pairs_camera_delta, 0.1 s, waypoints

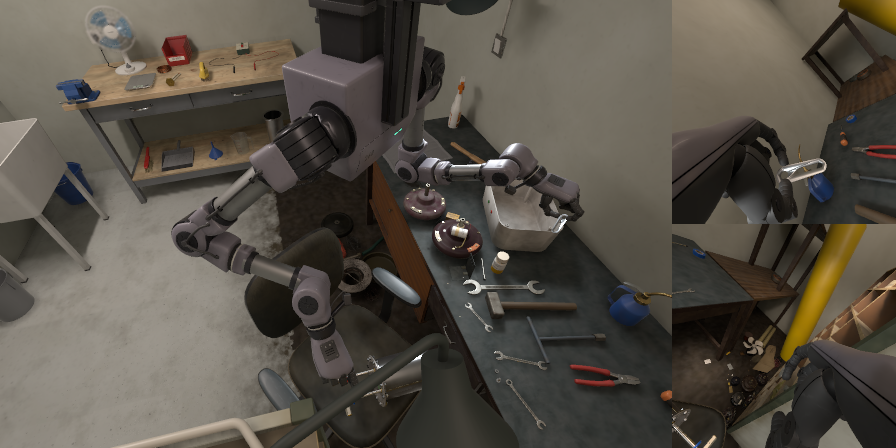R 14 358 817, 6 68 73, 41 65 -64, 25, tips 15 18 109, 23 74 110, 5 43 74, -11 40 66, -27 38 60. L 652 -15 955, 46 76 46, -62 -10 78, 9, tips 15 -28 108, 22 -60 110, 5 -45 63, -12 -43 56, -28 -40 51. Base. Camera 1818, -6 -68 -73

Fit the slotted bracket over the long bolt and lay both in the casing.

R: position x=-1 y=+0 z=+0 rotation rx=+0.0 ry=+0.0 rz=+0.0 grip=-1 thumb thumb_x=+0 thumb_y=+0 thumb_z=+0 index index_x=+0 index_y=-1 index_z=+0 middle middle_x=+0 middle_y=+0 middle_z=-1 ring ring_x=+0 ring_y=+0 ring_z=+0 little little_x=+0 little_y=+0 little_z=+1 | L: position x=+0 y=+0 z=+1 rotation rx=+0.1 ry=-0.1 rz=-0.1 grip=-9 thumb thumb_x=+2 thumb_y=-8 thumb_z=-3 index index_x=-1 index_y=+7 index_z=-5 middle middle_x=+0 middle_y=+0 middle_z=+0 ring ring_x=+0 ring_y=+1 ring_z=+0 little little_x=+0 little_y=+1 little_z=+1 | base forward=+5 left=+39 turn_left=+6.9
